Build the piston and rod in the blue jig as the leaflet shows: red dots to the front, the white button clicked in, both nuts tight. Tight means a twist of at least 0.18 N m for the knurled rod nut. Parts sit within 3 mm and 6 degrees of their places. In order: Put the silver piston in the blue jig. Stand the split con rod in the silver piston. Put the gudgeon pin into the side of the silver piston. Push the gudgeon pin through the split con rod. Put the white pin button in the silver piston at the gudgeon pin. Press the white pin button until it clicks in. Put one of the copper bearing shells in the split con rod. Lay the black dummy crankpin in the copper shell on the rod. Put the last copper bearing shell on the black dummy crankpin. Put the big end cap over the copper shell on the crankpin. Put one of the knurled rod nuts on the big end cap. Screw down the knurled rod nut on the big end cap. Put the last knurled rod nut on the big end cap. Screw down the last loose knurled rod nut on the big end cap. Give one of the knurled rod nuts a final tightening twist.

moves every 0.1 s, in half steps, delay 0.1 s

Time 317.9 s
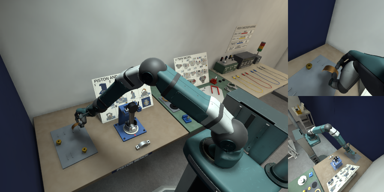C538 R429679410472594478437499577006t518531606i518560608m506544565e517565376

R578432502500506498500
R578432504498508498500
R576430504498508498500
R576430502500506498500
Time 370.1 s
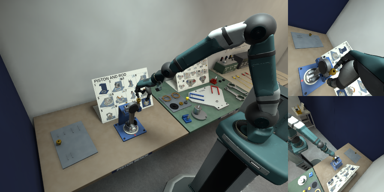C538 R509643430501600501410500545023t515520624i515573625m506543574e594531391

R482508499
hold
hold
hold
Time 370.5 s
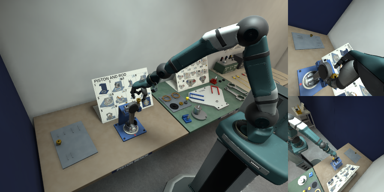C538 R506644430501600501410500543024t515520624i516574625m506543574e592532391

hold
B505500500
B516500500
B530500500
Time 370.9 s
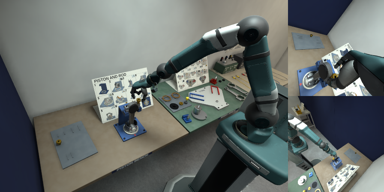C538 R505644430500600501410500543024t515520624i516574625m506543574e590532390

B543500500
B552500500
B559500500
B563500500
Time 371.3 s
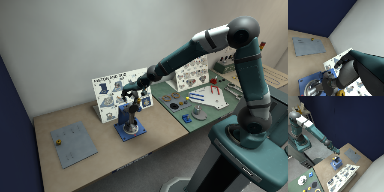C538 R489644419501600501410500543024t515520624i516574625m506543574e572532379

B564500500
B561500500
B554500500
B545500500
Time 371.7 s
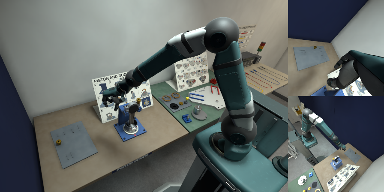C538 R466644405501600501410500543024t515520624i516574625m506543574e551532365

B534500500
B521500500
hold
hold
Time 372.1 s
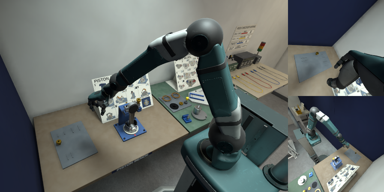C538 R456644399501600501410500543024t515520624i516574625m506543574e542532360

hold
hold
hold
hold
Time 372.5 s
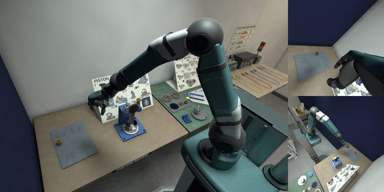C538 R456644399501600501410500543024t515520624i516574625m506543574e542532360

hold
R478518498500498500500
R452540496500494500500
R430556494502492500500
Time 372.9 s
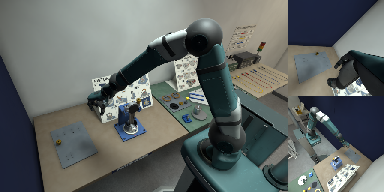C538 R454646399501600501409500542024t515520624i516574625m506543574e537535362

R420564494502490500500
R418566493502490500500
R414564491502492500500
R412562491500492502500
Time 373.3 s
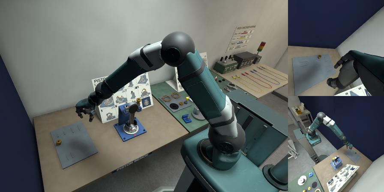C538 R437660398502600502406501535024t515520624i516574625m506543574e522549365

R410562491502492502500
R410562491502492502500
R410560491502492502500
R412562491502492502500
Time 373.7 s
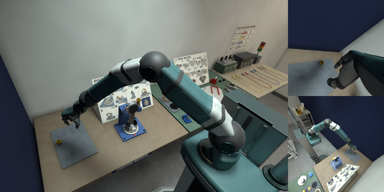C538 R418673396502600503405501530024t515520624i516574625m506543574e509567366

R414564493502494502500
R426570492502494502500
R444572494
R468566497502498502500
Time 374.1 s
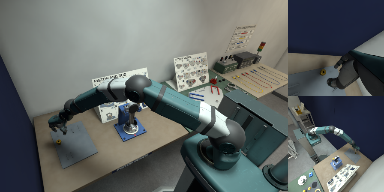C538 R402687395502600504403501525024t515520624i516574625m506543574e501591366

R488554499
R498532500500500502500
hold
hold
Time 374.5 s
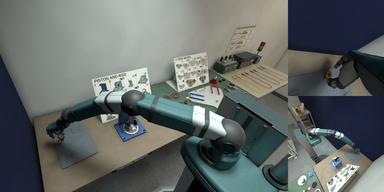C538 R399697395501600504403500525024t515520624i516574625m506543574e500599366

hold
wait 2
R498498500
hold
hold
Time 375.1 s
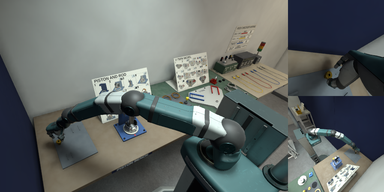C538 R399696395501600504403500525024t515520624i516574625m506543574e500599366

hold
R498514500502498500500
R498528500
R498532498502498500500
R498524500
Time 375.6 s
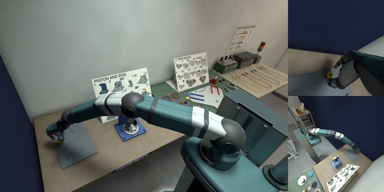C538 R399700395501600505403500524024t515520624i516574625m506543574e500604366

R500520500
R502516500500500500500
hold
R500502500
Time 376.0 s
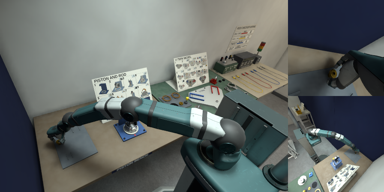C538 R399704395501600505403500523024t515520624i516574625m506543574e500607366

hold
hold
Rt500505500i500496500
hold
hold
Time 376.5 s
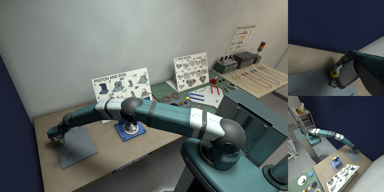C538 R399704395501600505403500523019t515523624i516571625m506543574e500607366

Rt500504500i500496500
hold
Rt500503500i500496500
Rt500504500i500496500
hold
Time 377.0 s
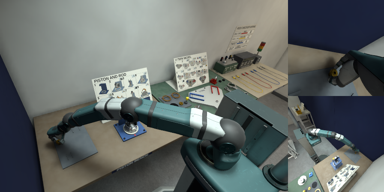C538 R399704395501600505403500523013t516527624i516567625m506543574e500607366

Rt499500500i499500500
Rt500504499i500496499m500500499
Rt500510497i501491497m500500497
Rt501513496i502488496
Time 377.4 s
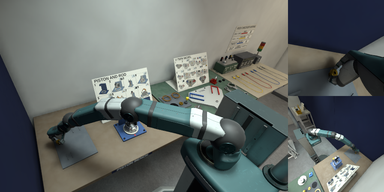C538 R399704395501600505403500523011t515528624i515565625m506543574e500607366

Rm500500497
Ri502488497m500500497
Rm500500497
Rm500500497
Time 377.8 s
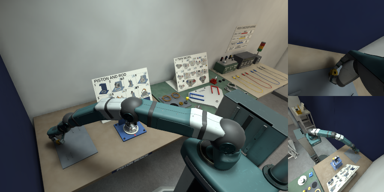C538 R399704395501600505403500523010t515530624i516565625m506544570e500607366

R500500500t501511497i501488497m500500497
hold
Rm500500497
R500492500
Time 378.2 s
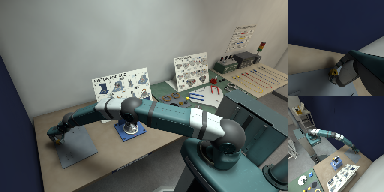C538 R399704395501600505403500523010t515530624i516565625m506544566e500607366

R500478500
R508458503m500501498
R525444508500502498500
R547438516498506498500
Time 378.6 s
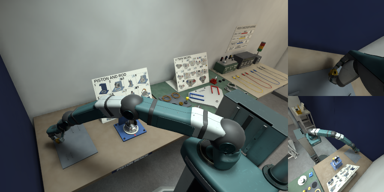C538 R400698395501600505403500523010t515530624i515565625m507544564e500597367

R568440524498508498500
R580442527498508498500
R586444529498510498500
R588448531498510498500
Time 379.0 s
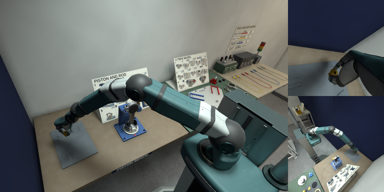C538 R414686400502600504404500529010t515530624i515565625m507545563e507574369

R588448531500510498500
R588448531500510500500
R586446529500510500500
R586446529500512500500
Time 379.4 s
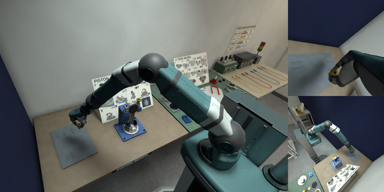C538 R432675406501600504407500536010t515530624i515565625m507545563e517557371

R586446531500512500500
R586444533500512500500
R586444533502512500500
R586444533500512498500
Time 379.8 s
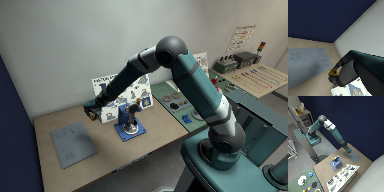C538 R450663412500600505410498544010t515530624i515565625m507545563e530544370

R586446533500514498500
R586446533500514498500
R588446533500514498500
R590446533500516498500
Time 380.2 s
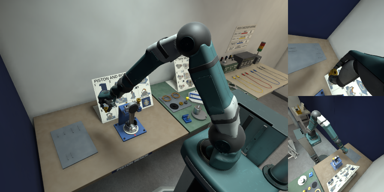C538 R468652418501600505415498552010t515530624i515565625m507545563e544533368

R589448535498516498500
R584458533498516498500
R574474530498514498500
R552496524498510498500
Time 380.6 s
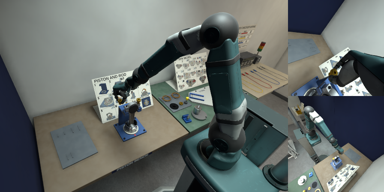C538 R485642423502600505422499562010t515530624i515565625m507545563e556527364

R525522514
R507530507500502498500
R502518504
hold
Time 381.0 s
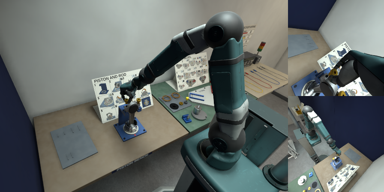C538 R490646426503600504424500565010t515530624i515565625m507545563e556528366

hold
hold
R500506500502498500500
R502510498
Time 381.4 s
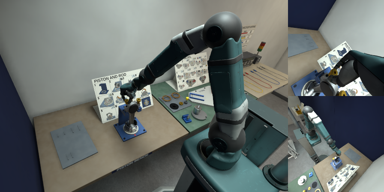C538 R490646426503600504424500565010t515530624i515565625m507545563e555528366

R502512498
R502512498
R500512500
R500510500
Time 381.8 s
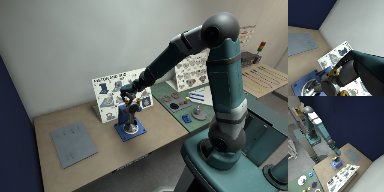C538 R491649426503600505423499564010t515530624i515565625m507545563e554529367

hold
hold
R502502500
hold
Rt499508498i501491497
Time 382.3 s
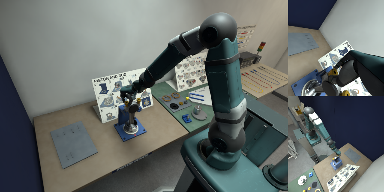C538 R491649426503600505423499564010t516530624i515565625m507545563e554529368

R500500502t500503499i501497499
R500498502t500499500i500501500
R504498498500502502500t500497500i500503500
R508498495498504502500t500495500i500505500
R511500493498504502500t500483500i500517500m500499505
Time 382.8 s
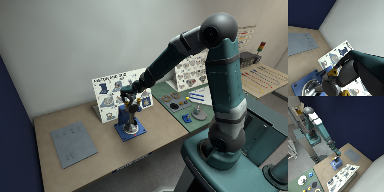C538 R491649425503600505424499565016t516526624i515569625m506545563e554529367

R511500491498504502500t499473501i500531499m500498507
R511498491498506502500t499475501i500528499m500499507
R511498491496506502500i500513499m500500506
R511500491t500494499i500501500
